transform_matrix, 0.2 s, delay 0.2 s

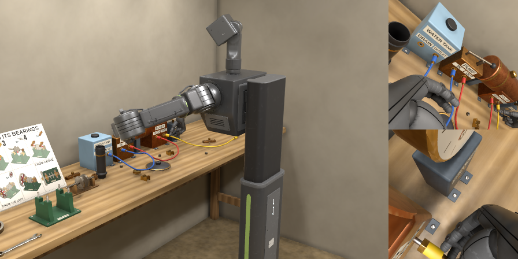R 625 -299 65, 19 69 -69, 1 -71 -70, 4, tips 9 25 105, 20 43 105, 6 42 105, -9 35 50, -18 34 46. L 464 151 222, -1 -99 -11, -79 -6 61, 47, tips 13 -10 105, 20 -69 106, 6 -69 105, -8 -34 55, -18 -33 50. Base. Camera -980 1660 838, 57 -77 -28, -80 -60 1
right matrix: 0.981 0.010 0.193 0.625 -0.129 -0.709 0.693 -0.299 0.143 -0.705 -0.695 0.065; gripper: 0.004; thumb: 0.009 0.025 0.105; index: 0.020 0.043 0.105; middle: 0.006 0.042 0.105; ring: -0.009 0.035 0.050; little: -0.018 0.034 0.046
left matrix: 0.609 -0.793 -0.010 0.464 -0.097 -0.061 -0.993 0.151 0.788 0.606 -0.114 0.222; gripper: 0.047; thumb: 0.013 -0.010 0.105; index: 0.020 -0.069 0.106; middle: 0.006 -0.069 0.105; ring: -0.008 -0.034 0.055; little: -0.018 -0.033 0.050
base: 0.000 0.000 0.000

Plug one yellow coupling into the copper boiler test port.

right matrix: 0.980 0.012 0.198 0.639 -0.132 -0.709 0.693 -0.297 0.149 -0.705 -0.693 0.065; gripper: 0.000; thumb: 0.013 0.037 0.102; index: 0.018 0.040 0.104; middle: 0.005 0.037 0.103; ring: -0.009 0.035 0.051; little: -0.018 0.034 0.047
left matrix: 0.615 -0.788 -0.011 0.465 -0.093 -0.058 -0.994 0.150 0.783 0.613 -0.109 0.222; index: 0.020 -0.069 0.105; middle: 0.005 -0.070 0.105
